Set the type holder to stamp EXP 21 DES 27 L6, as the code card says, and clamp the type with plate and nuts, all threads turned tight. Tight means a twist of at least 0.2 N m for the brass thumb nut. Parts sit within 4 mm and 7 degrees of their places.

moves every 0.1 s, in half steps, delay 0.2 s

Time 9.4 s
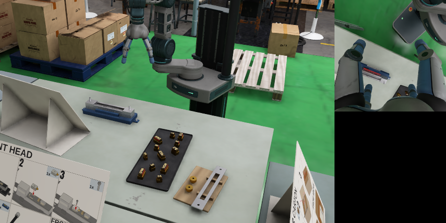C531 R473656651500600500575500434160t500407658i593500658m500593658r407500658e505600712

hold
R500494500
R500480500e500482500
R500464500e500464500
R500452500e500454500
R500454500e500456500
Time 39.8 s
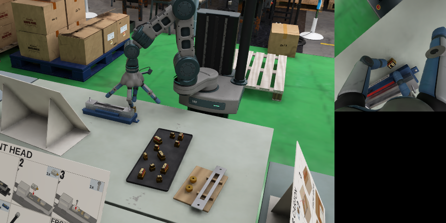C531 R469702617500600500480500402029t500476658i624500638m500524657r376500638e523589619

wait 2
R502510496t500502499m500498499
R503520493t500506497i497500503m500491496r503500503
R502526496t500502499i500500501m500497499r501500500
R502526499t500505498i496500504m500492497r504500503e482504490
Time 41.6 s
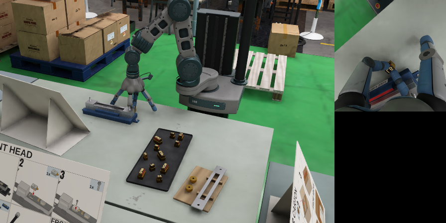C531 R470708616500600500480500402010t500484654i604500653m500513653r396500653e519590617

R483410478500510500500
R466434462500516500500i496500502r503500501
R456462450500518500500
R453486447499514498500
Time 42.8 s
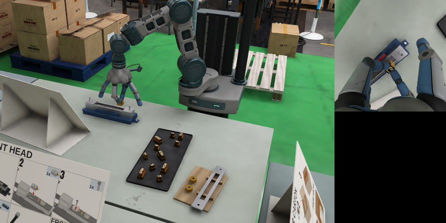C531 R456690600500600500465500406010t500484654i597500656m500513654r402500655e519591612

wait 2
R503502498499502498500
R504504495
R502510496
R502518499
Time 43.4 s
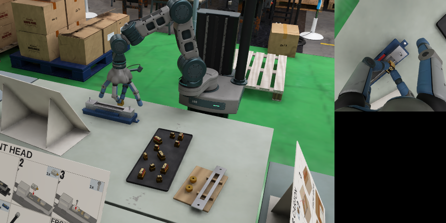C531 R456690600500600500464500407010t500484654i597500656m500513654r402500655e519591612

R500526500
R500528500
R500524500
R500518500
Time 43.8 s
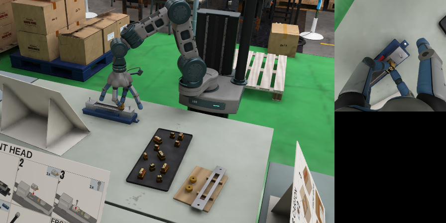C531 R457695599500600500464500407010t500484654i597500656m500514654r402500655e517591612

R502508499
R506502498
hold
hold
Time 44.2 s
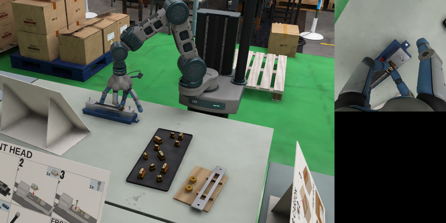C531 R457698600500600500464500407010t500484654i597500656m500513654r402500655e515592611

hold
Rt500505498m500492496
Rt500502500m500497499
Rt500499500m500501500
Rt500498500m500503500
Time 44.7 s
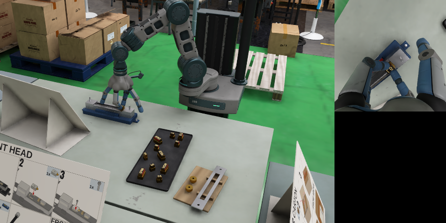C531 R457698599500600500464500407010t500484654i597500656m500513654r402500655e515592611

Rm500502500
R500502500
R502496499
R507470496
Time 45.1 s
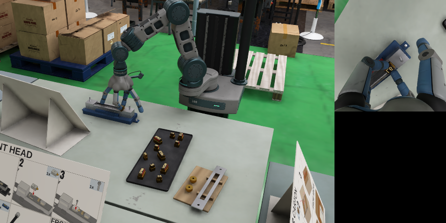C531 R457698599500600500464500407015t500482655i597500656m500516654r402500655e515592611

R516446487
R548448467500502500500t500498500i509500495m500503501r491500496
R579464446500504500500t500496501i515500491m500506502r485500492
R600482433502504499500t500495502i515500491m500507503r485500491
